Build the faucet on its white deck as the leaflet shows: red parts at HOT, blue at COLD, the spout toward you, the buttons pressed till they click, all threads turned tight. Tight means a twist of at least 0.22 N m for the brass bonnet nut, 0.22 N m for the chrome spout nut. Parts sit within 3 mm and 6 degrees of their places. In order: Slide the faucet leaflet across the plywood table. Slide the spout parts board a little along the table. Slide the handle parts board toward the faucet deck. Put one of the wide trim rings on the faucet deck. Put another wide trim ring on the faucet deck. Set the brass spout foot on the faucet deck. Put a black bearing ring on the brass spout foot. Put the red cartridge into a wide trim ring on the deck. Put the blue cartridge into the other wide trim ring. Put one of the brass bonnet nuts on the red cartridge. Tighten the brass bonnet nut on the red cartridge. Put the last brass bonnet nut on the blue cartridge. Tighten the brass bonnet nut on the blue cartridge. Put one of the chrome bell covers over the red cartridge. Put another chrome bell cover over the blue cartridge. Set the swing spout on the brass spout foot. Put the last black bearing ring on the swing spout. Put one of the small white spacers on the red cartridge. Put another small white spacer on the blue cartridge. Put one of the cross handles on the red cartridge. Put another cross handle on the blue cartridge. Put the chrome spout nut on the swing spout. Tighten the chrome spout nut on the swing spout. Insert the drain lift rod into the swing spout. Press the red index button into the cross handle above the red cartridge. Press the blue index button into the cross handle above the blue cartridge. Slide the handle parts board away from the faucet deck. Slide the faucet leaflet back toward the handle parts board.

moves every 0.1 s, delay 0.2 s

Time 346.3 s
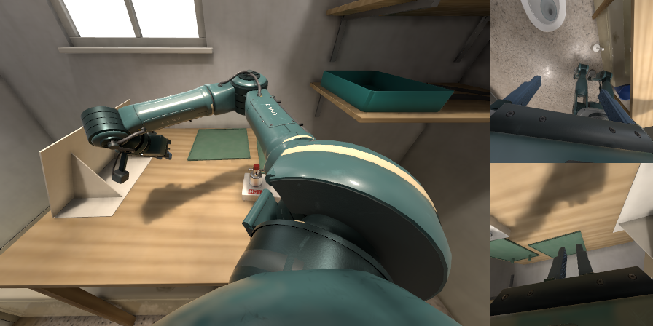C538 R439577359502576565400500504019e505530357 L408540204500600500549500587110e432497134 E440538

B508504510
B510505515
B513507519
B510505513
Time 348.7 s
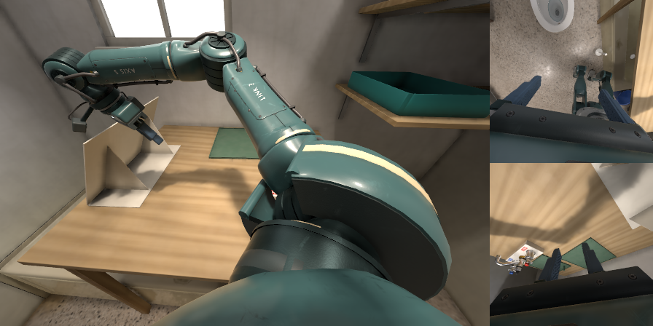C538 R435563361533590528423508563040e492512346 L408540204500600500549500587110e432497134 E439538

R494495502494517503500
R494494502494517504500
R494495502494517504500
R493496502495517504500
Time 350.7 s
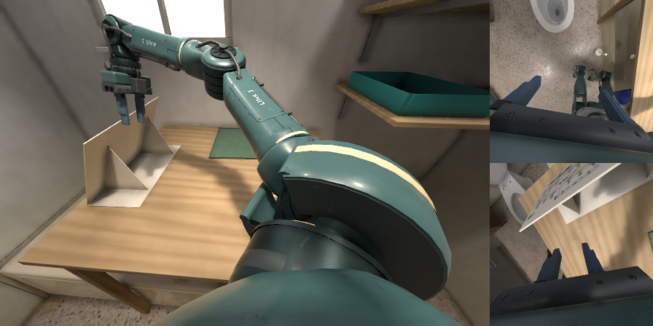C538 R419552368484596475531529591040e492517348 L408540204500600500549500587110e432497134 E439538

R492495507501517507500
R491495507501517507500
R491496507502517507500
R492496507502517507500
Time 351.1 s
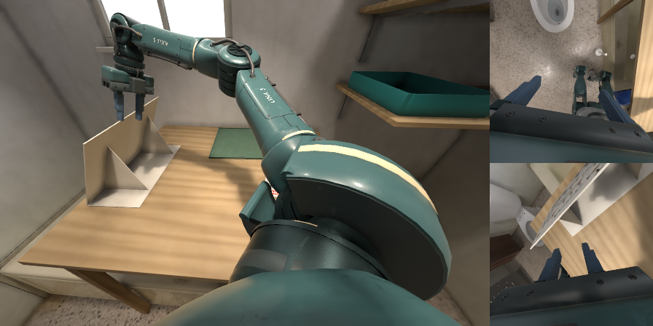C538 R415550371468593482550533580040e499517351 L408540204500600500549500587110e432497134 E439538

R493496507502517507500
R493495508503517507500
R493495508503517506500
R493495508503517506500
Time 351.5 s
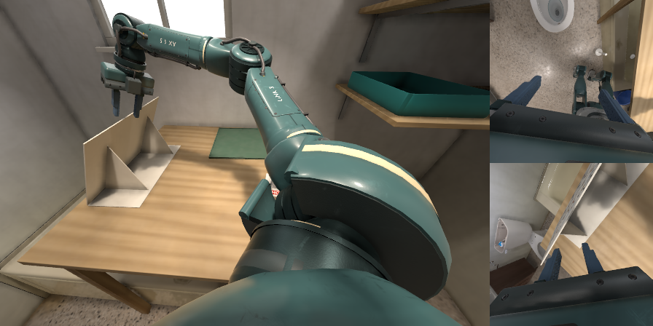C538 R411548374455589495565537566040e505516353 L408540204500600500549500587110e432497134 E439538

R493495508504517506500
R493496508505517506500
R493495508505517506500
R494495508504517505500
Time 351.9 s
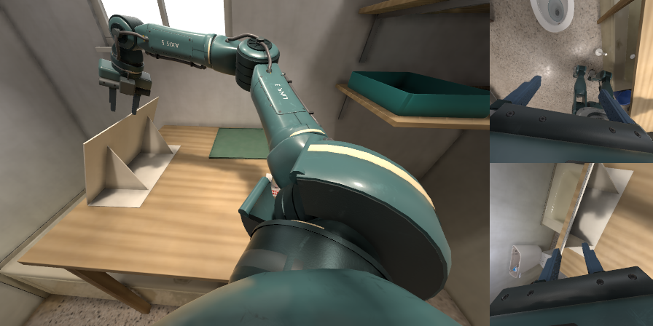C538 R408546377448584512577541549040e509514353 L408540204500600500549500587110e432497134 E439538

R494495508505517505500e498487493
R495496508506518504500e494487492
R495495508506518504500e492490492
R495496508506517504500
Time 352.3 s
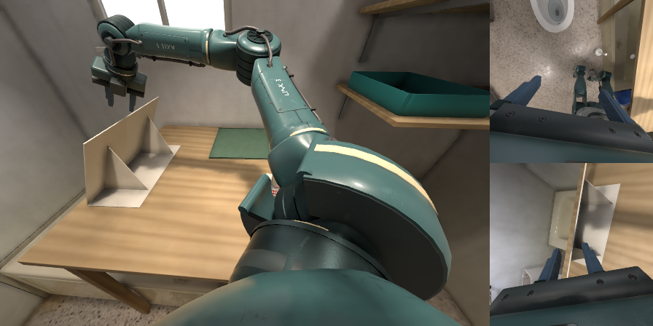C538 R406544381446578531584545532040e508510351 L408540204500600500549500587110e432497134 E439538

R496497509506517504500e487497495
R496499509506517504500e485501496
R496504508506517503500
R497510507506516502500
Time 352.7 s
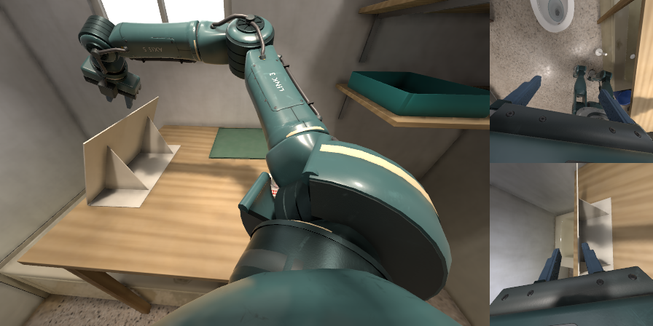C538 R404542385453572552587548513040e504507349 L408540204500600500549500587110e432497134 E439538

R498521504504510501500e487511501
R499531503e494518507
R497529508
R494519512
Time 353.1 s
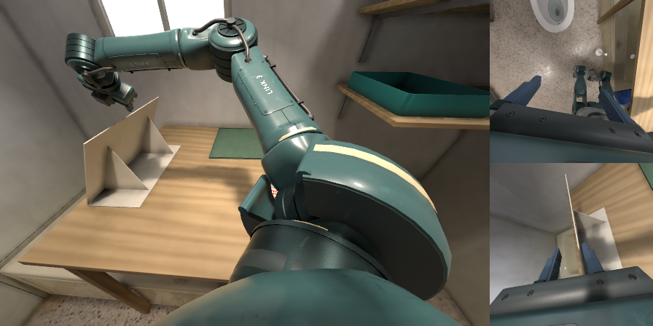C538 R402547387463565566586550498040e497509347 L408540204500600500549500587110e432497134 E439538

R492514513500500500500
R492514514
R494512512
R495509509
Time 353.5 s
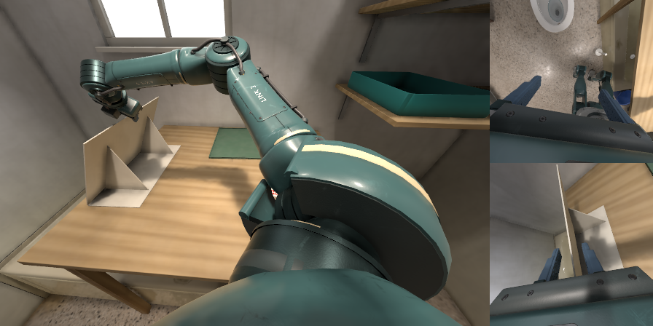C538 R400557392464565566586550498040e494515348 L408540204500600500549500587110e432497134 E439538

R497504504
hold
hold
R500500501500500500460
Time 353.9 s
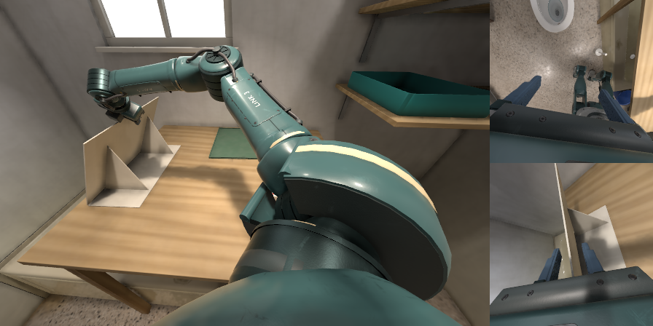C538 R398561396464566566587550498040e491518348 L408540204500600500549500587110e432497134 E439538

R500500501
hold
hold
hold
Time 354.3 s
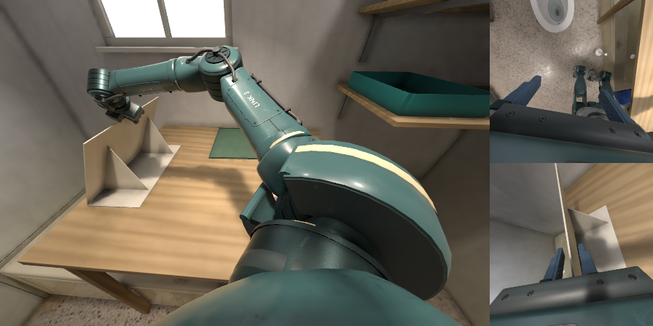C538 R398561396464565566586550498023e491518348 L408540204500600500549500587110e432497134 E439538

hold
hold
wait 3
R502499500500499500500
R504499500500497500500
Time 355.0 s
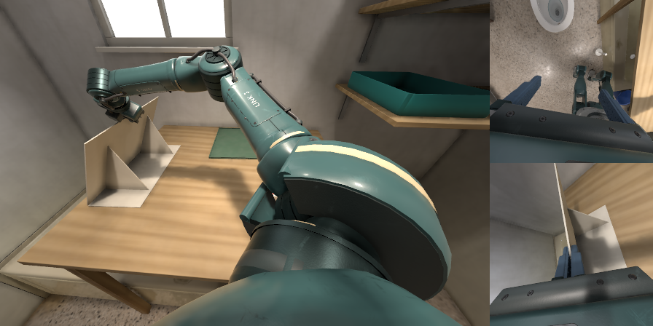C538 R398561396464566566586550497003e491518348 L408540204500600500549500587110e432497134 E439538

R506498500500496500500
R508498500500495500500
R509499501500494500500
R510499501500494501500
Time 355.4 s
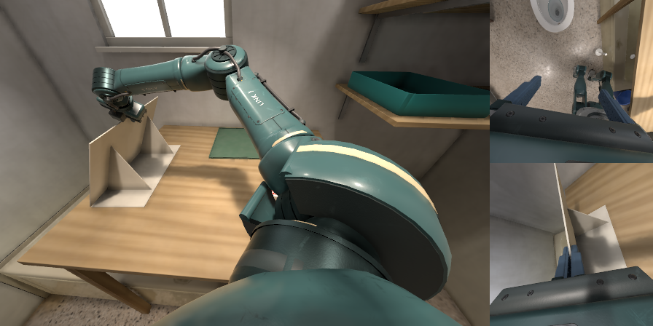C538 R400560396461566565587550501003e494518349 L408540204500600500549500587110e432497134 E439538

R510499500500493500500
R511499500500492500500
R512499501500492501500
R513499501501492501500
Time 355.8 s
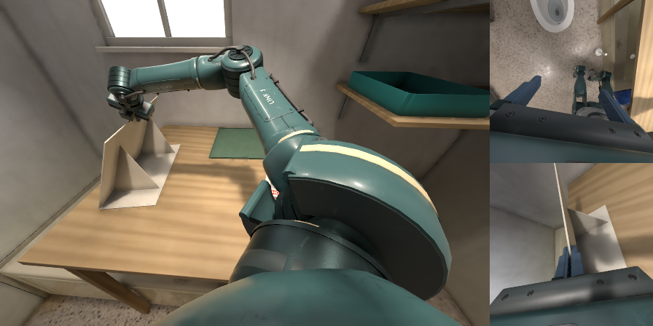C538 R404560396455566560586550510003e502518353 L408540204500600500549500587110e432497134 E439538

R512499501501492500500
R512499500500492500500
R512499500500492500500
R512499501500492500500
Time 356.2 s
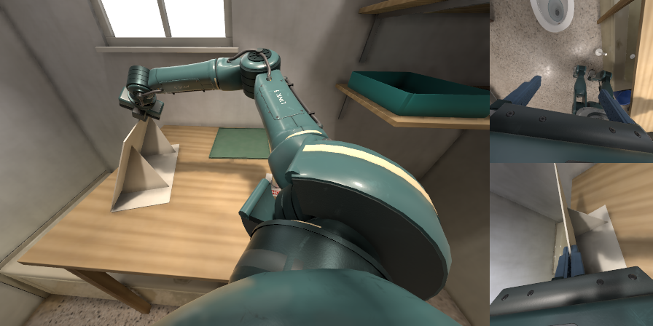C538 R409561397448566554584550521003e511519356 L408540204500600500549500587110e432497134 E439538

R511499501500492500500
R511499500500492501500e518501502
R512499500500492500500e518502502
R512499500501492500500
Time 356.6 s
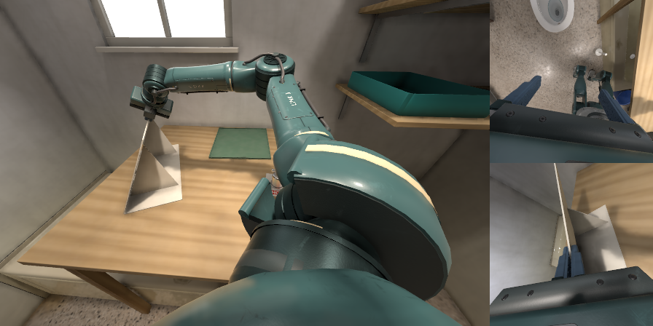C538 R414561397441566547581550531003e519522358 L408540204500600500549500587110e432497134 E439538

R511500500501493501500
R511500501500492501500
R511500501500492500500
R511499501501492500500
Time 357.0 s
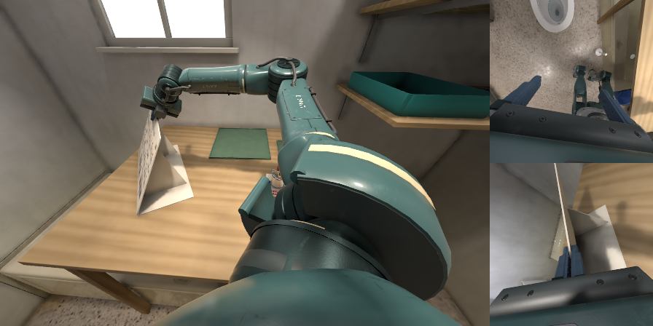C538 R419561397436566540577550540003e527524358 L408540204500600500549500587110e432497134 E439538

R511499500501492500500
R511499500500492500500
R511500500500492500500
R511500500500492501500
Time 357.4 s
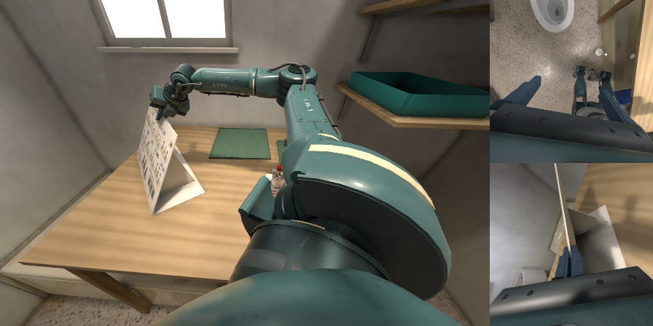C538 R424561397432566532571549550003e533527359 L408540204500600500549500587110e432497134 E439538

R511500500500492501500
R511499500501492500500
R510499500501492500500
R510500500500492500500
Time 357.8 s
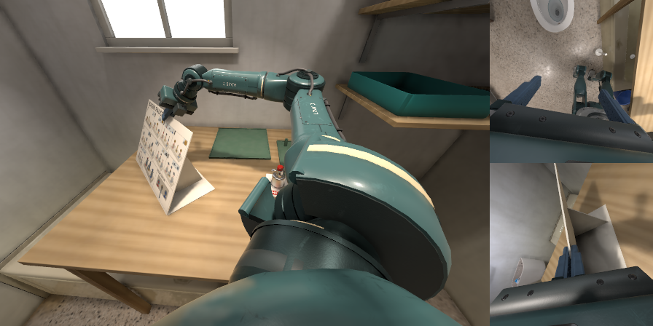C538 R429561397428566523564550558003e538530359 L408540204500600500549500587110e432497134 E439538

R510500500500492501500
R511499500501492500500
R511499500501492500500
R510499499500492501500
